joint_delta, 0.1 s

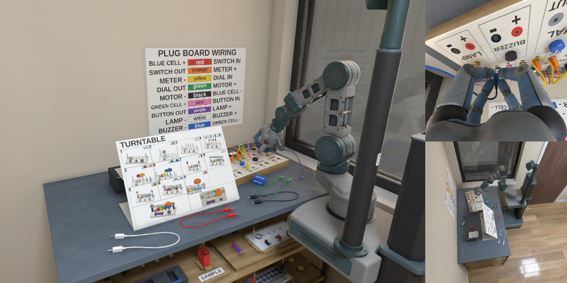R joints 26 -35 -4 140 9 7 -30, 606 -67 96, 60 -7 -80, 67 58 46, 17, tips 0 -18 157, 18 0 157, 0 18 157, -18 0 157. Torso joints 562. Base. Camera -468 866 610, 81 -49 -33, -51 -86 2

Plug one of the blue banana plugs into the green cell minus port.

R493518573447495472493485i500500500m500485492r516500492 B500500500
